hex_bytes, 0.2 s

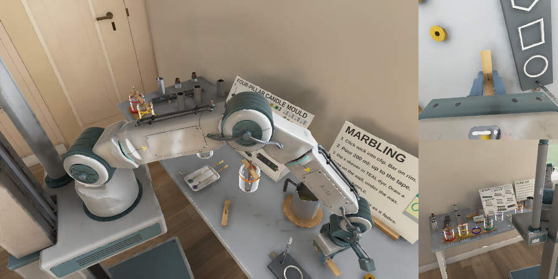R 329 738 319, 0 100 -1, -94 0 -34, 17. Base. Camera 784, -2 65 76, 100 2 0

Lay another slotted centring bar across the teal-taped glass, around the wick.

7B681658C8048027DDE55800800800
